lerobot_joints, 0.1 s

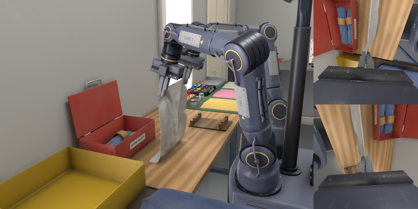R joints -32 14 11 84 -29 84 -46, 420 -59 294, 28 -1 -96, 96 0 28, 2. L joints 9 5 39 89 -29 84 -60, 419 168 296, 27 1 -96, -96 0 -27, 2. Torso joints 422. Camera -61 1112 560, 45 -85 -28, -89 -46 -4
{"right_j1.pos": -32.2, "right_j2.pos": 14.3, "right_j3.pos": 11.2, "right_j4.pos": 83.8, "right_j5.pos": -29.0, "right_j6.pos": 84.4, "right_j7.pos": -46.5, "right_grip.pos": 2, "left_j1.pos": 8.5, "left_j2.pos": 4.8, "left_j3.pos": 39.4, "left_j4.pos": 88.6, "left_j5.pos": -28.6, "left_j6.pos": 84.3, "left_j7.pos": -60.1, "left_grip.pos": 2, "t1.pos": 422.0}

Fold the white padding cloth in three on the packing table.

{"right_j1.pos": -32.1, "right_j2.pos": 13.5, "right_j3.pos": 11.4, "right_j4.pos": 86.6, "right_j5.pos": -27.9, "right_j6.pos": 83.8, "right_j7.pos": -45.6, "right_grip.pos": 2, "left_j1.pos": 9.2, "left_j2.pos": 3.1, "left_j3.pos": 39.0, "left_j4.pos": 91.8, "left_j5.pos": -27.1, "left_j6.pos": 83.0, "left_j7.pos": -60.3, "left_grip.pos": 0, "t1.pos": 422.0}
